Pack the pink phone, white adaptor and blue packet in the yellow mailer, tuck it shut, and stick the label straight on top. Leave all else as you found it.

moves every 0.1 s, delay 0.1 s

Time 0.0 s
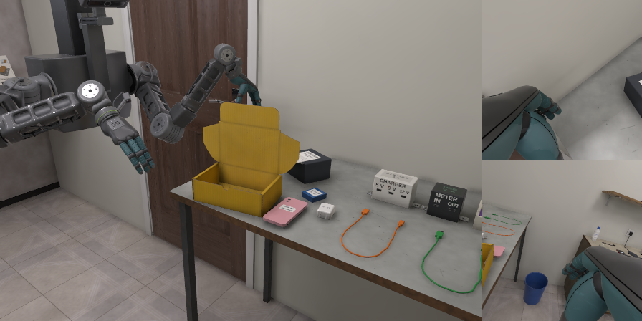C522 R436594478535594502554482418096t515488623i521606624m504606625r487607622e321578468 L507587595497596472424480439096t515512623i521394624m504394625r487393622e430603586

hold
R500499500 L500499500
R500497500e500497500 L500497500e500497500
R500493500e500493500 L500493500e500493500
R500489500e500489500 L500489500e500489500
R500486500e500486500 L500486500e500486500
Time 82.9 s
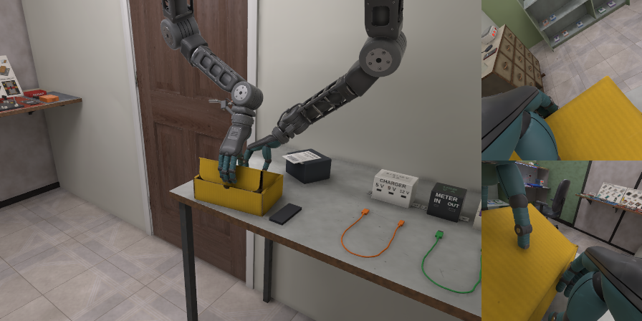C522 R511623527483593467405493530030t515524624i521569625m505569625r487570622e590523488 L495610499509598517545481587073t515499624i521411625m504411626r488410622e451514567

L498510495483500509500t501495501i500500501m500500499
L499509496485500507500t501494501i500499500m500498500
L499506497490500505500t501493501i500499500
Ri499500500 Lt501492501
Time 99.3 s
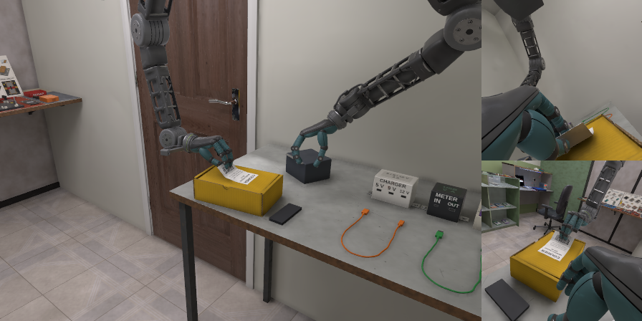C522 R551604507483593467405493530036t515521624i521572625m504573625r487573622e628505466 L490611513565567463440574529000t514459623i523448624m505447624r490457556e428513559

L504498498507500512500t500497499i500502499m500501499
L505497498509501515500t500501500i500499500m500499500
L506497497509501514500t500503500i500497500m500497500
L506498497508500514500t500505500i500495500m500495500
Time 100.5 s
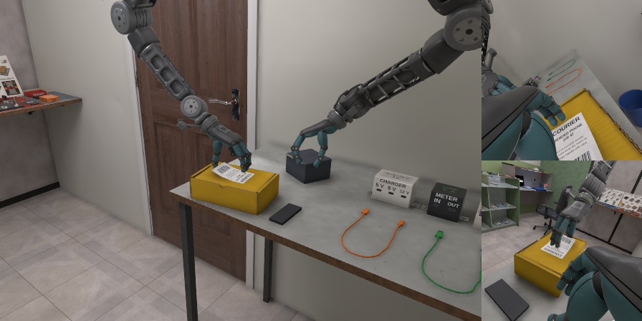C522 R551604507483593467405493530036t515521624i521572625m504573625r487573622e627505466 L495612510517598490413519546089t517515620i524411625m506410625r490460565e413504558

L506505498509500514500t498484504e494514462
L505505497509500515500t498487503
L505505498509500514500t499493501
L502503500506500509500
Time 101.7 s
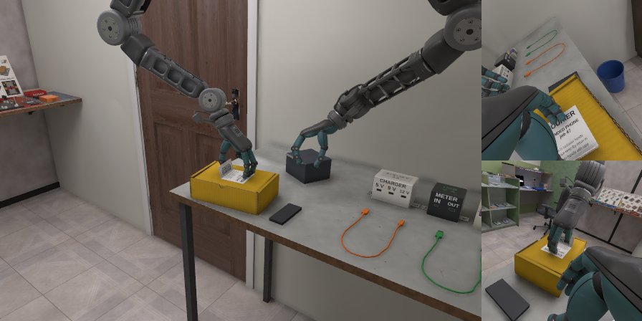C522 R551604507483593467405493530036t515521624i521572625m504573625r487573622e627505466 L496613509489599506412488546068t515493625i524412625m507408625r490459562e410510540

L493504504t500501500m500503501r500500501
Lt500501500r500500501
Lr500500502
hold
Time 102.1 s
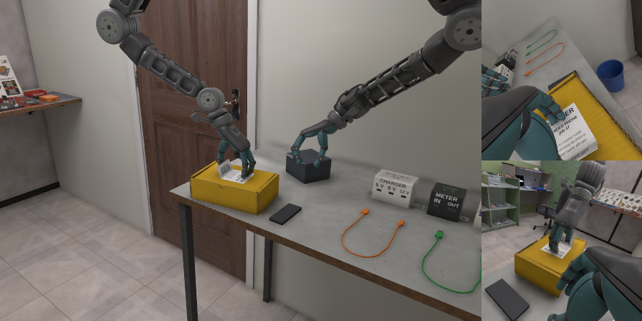C522 R551604507483593467405493530036t515521624i521572625m504573625r487573622e627505466 L494613510489599506412488546071t515495625i524411625m507407625r490459563e409509541

Lt500501500
Li500499500
L495504502t500504501i500496501m500500501
L494504502t500510500i500492501m500494501r500500501
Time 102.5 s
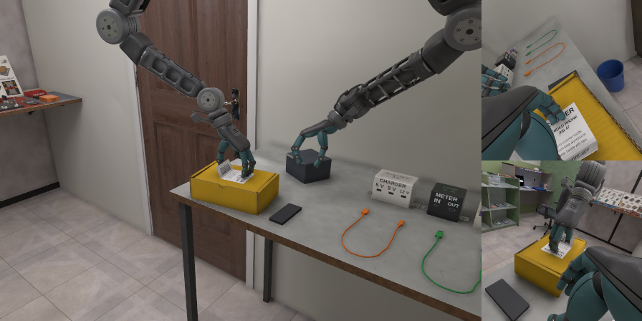C522 R551604507483593467405493530036t515521624i521572625m504573625r487573622e627505466 L494613510489599506412488546072t515496625i524410625m507407625r490459565e409509541

L493504503t500513499i499491500m500491501
L494504503i500491499m499491501
L495504502t500505499i500494499m499492501
L496504502m499493501
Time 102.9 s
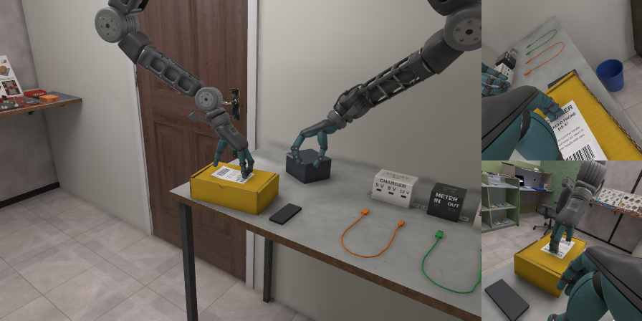C522 R551604507483593467405493530036t515521624i521572625m504573625r487573622e627505466 L493612511489599506412488546094t515509624i524399626m507400625r490459566e409508541

L496504502m499493501
L496504502
L496504502
L496504502
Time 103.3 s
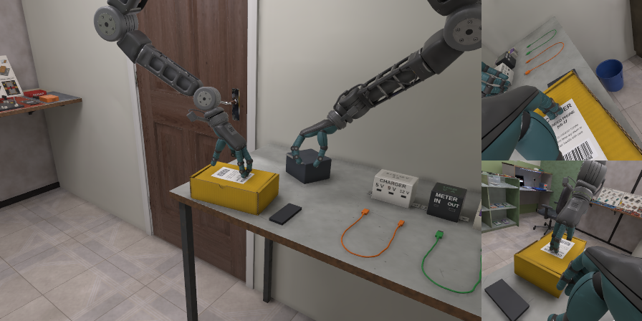C522 R551604507483593467405493530036t515521624i521572625m504573625r487573622e627505466 L491612512490599506412488546096t515510624i524396625m506395625r490459566e408508542

Lm500497500
hold
Lm499500500
hold
Lt500492500i500505500m500506500
L498502500t500486501i500511501m500513501
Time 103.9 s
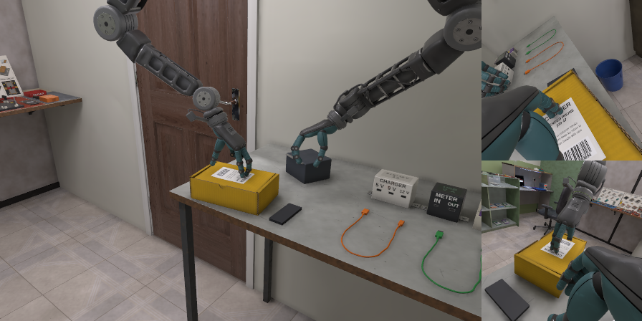C522 R551604507483593467405493530036t515521624i521572625m504573625r487573622e627505466 L491612512489599506412488546096t515510624i524396625m506393625r490459566e407507542

L498501501t500487500i500511500m500514501
L498499501t500489500i500510500m500514501
L499497500t500489500i500510500m500512500
L500496499t500489500i500511500m500512500
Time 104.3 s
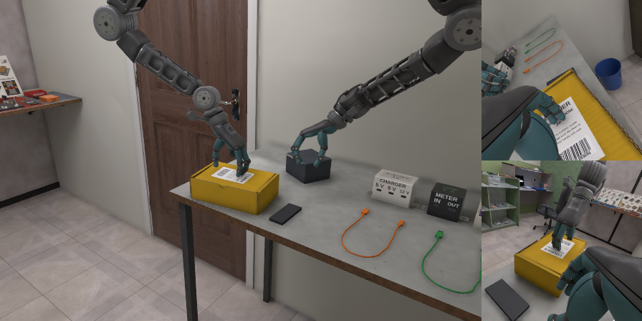C522 R551604507483593467405493530036t515521624i521572625m504573625r487573622e628505466 L491612512488599507412486546068t515493624i524411626m506408625r490459566e407507542

L500496499t500489500i500510500m500512500
L500496500t500490500i500511500m500512500
L500496500t500491500i500512500m500512500
L500496500t500491500i500513500m500512500
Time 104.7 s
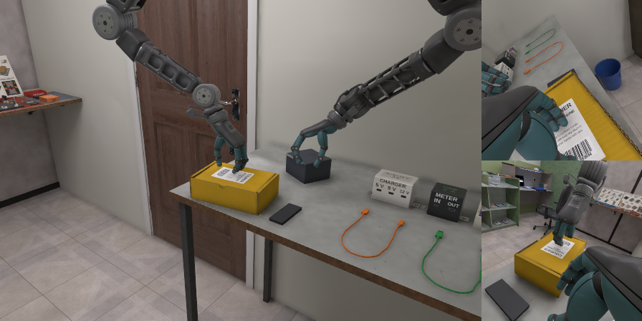C522 R551604507483593467405493530036t515521624i521572625m504573625r487573622e628505466 L490610512488599507412486546040t515480625i524425626m506424625r490459566e407506542

L501496500t500490500i500507500m500512500
L501497500499500499500t500497500i500507500m500506500
L501497500498500498500t500496500m500505500
L501499500498500497500t500498499i500503499m500502499
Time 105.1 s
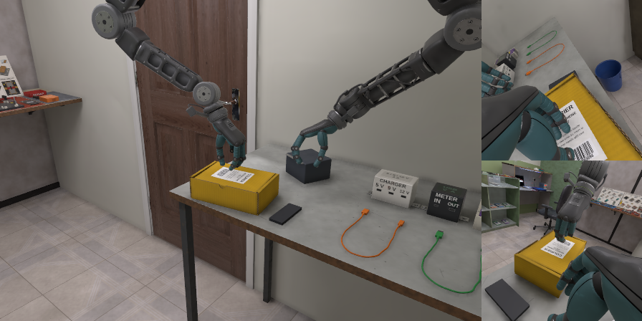C522 R551604507483593467405493530036t515521624i521572625m504573625r487573622e628505466 L491609512489599506412487546020t515471625i524437626m506436626r490459566e406506543

L502501499498499496500t500491497i499505498m500505498r500500499
L502502499498499495500t500498500i500500499m500501500r500501500
L502502499498500496500i500499501
L502503500498500496500i500498501r500500501
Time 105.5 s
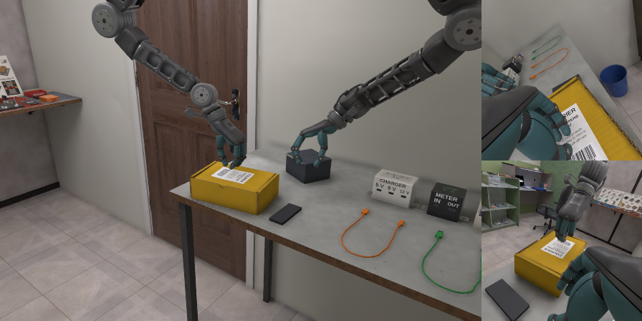C522 R551604507483593467405493530036t515521624i521572625m504573625r487573622e628505466 L492609512495600503411494546011t515466624i524440625m506440625r490460565e406505544

L503503500498499496500
L502503499498499496500
L502503499498500497500
L502503499499500498500
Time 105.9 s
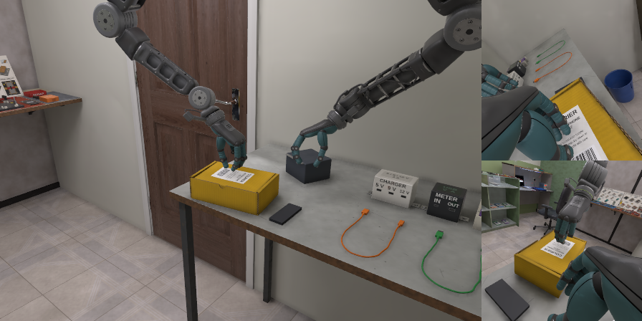C522 R551604507483593467405493530036t515521624i521572625m504573625r487573622e628505466 L493610511500600500411500545014t515468624i523439625m506439625r490460566e406505545

L502503499499500498500
L501504498
L502504500
L502504499
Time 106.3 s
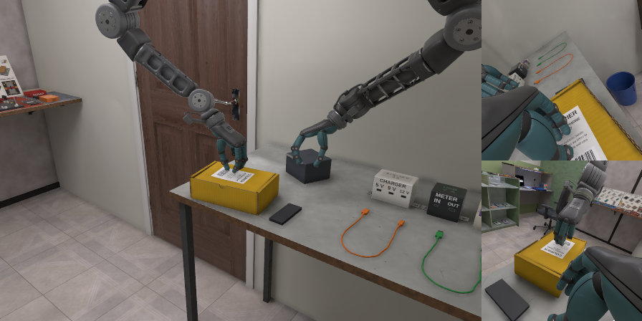C522 R551604507483593467405493530036t515521624i521572625m504573625r487573622e628505466 L494611511502600499411502545014t515468624i523439625m506439625r490460566e407506546

L501504499
L501505500
L501506500
L500505500
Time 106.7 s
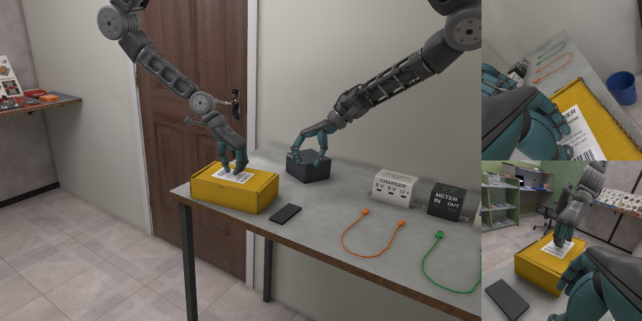C522 R551604507483593467405493530036t515521624i521572625m504573625r487573622e628505466 L494613511502600499411502545014t515468624i523439625m506439625r490460566e409507546

L499505500
hold
hold
hold
L500504500t499513500i500488500m500488500
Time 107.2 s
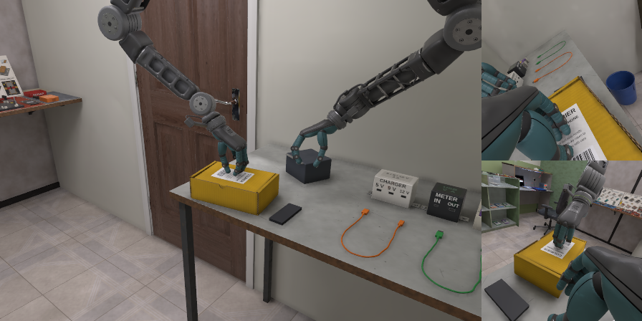C522 R551604507483593467405493530036t515521624i521572625m504573625r487573622e627505466 L494614511502600499411502545014t515468624i523439625m506439625r490460566e409507546

L500503500t500529499i500478500m500478500
Lt500542498i500473501m500472501
Lt500543497i500477500m500474500
L496503501t501536494i500486499m500485499
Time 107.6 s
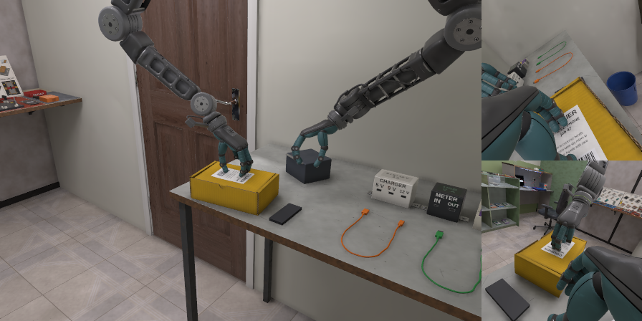C522 R551604507483593467405493530036t515521624i521572625m504573625r487573622e628505466 L495614510502600499411503545042t516480624i523422626m506423626r490460566e409507546

Lt500514497m500491499
Lt499492502m500494499
Lt499485504m500496500
Lt500487503
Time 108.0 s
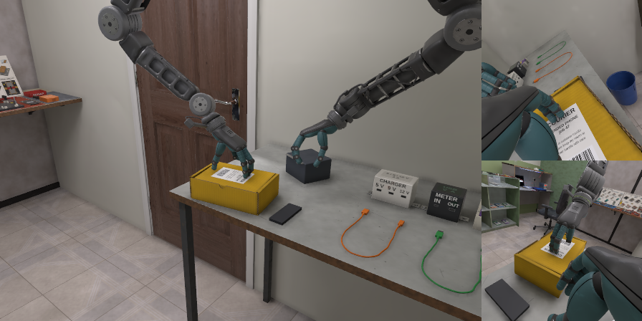C522 R551604507483593467405493530036t515521624i521572625m504573625r487573622e628505466 L494614511502600499411503545096t515516621i524404625m506403625r490460566e409507546

hold
Lt500495501m500500501
Lt500495501m500501501
Lt500495501
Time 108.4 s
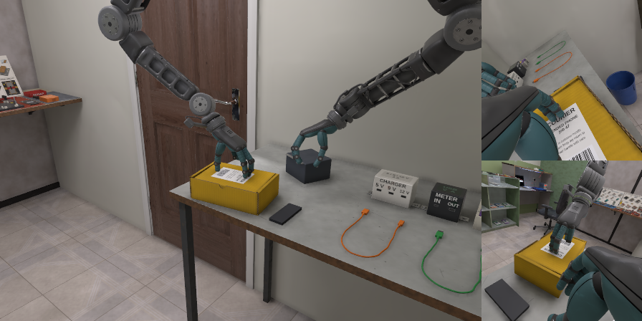C522 R551604507483593467405493530036t515521624i521572625m504573625r487573622e628505466 L494614511502600499411502545087t515505624i524404625m506401625r490460566e409507546

Lm500501500
Lt500496501
Lt500496501m500502500
hold
Lt500495501m500502500
Lm500503500
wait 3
Lm500502501
L500500500
L500493500499500499500
L499483500499500498500t500497500m500501500
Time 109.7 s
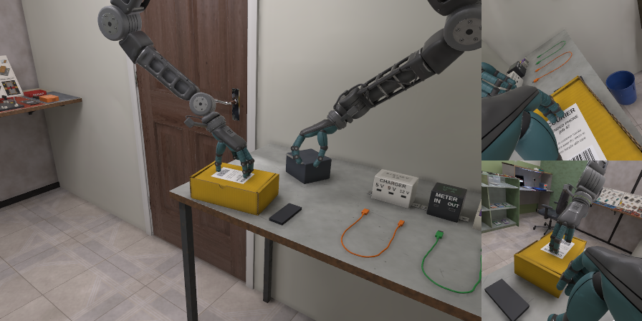C522 R551604507483593467405493530036t515521624i521572625m504573625r487573622e627505466 L494614511502600499411502545084t515502625i524404625m506404625r490460566e409507546

L496474502496500493500t500500499m500499499
L491469504494500488500t500503499
L489468507492500485500
L489468505491500484500t500503500m500499500
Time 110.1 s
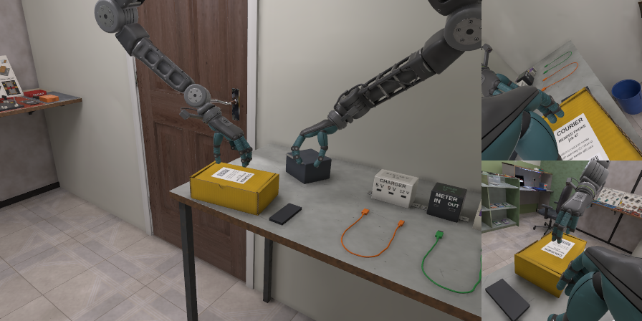C522 R551604507483593467405493530036t515521624i521572625m504573625r487573622e628505466 L493604511511599494412513545081t515500624i524404625m506405625r490460566e405500552

L489468507492500484500
L489470506492500485500
L493481502494500490500
L498493500
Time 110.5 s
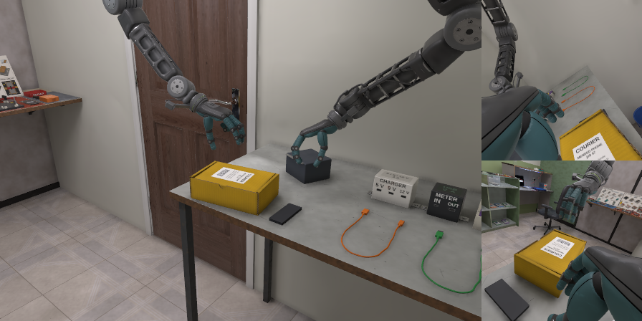C522 R551604507483593467405493530036t515521624i521572625m504573625r487573622e628505466 L490592513531594485416534543084t515503624i524403625m506404625r490460566e406488568

hold
L500500500
hold
hold
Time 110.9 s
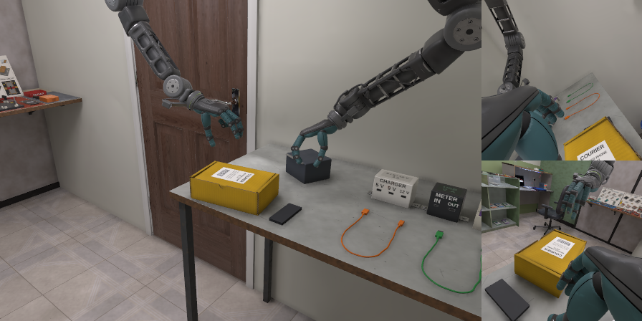C522 R551604507483593467405493530036t515521624i521572625m504573625r487573622e628505466 L489589513537591482419541541084t515503624i524404625m506404625r490460566e407487570

hold
hold
hold
hold
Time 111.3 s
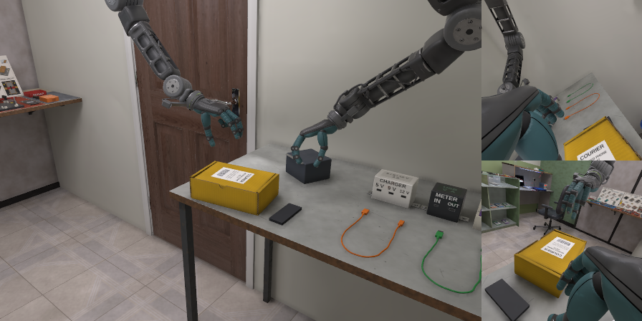C522 R551604507483593467405493530036t515521624i521572625m504573625r487573622e628505466 L489589514537591482419541541084t515503624i524404625m506404625r490460566e407487570

hold
hold
hold
hold
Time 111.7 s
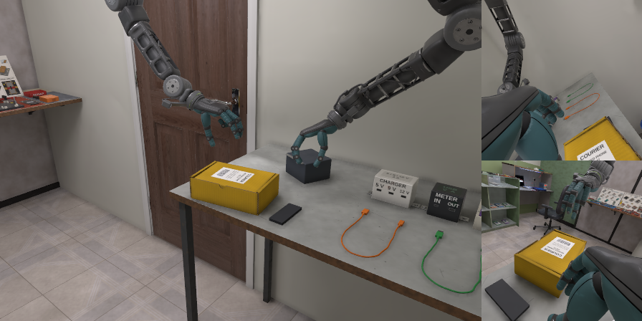C522 R551604507483593467405493530036t515521624i521572625m504573625r487573622e628505466 L489589514537591482419541541084t515503624i524404625m506404625r490460566e407487570

done
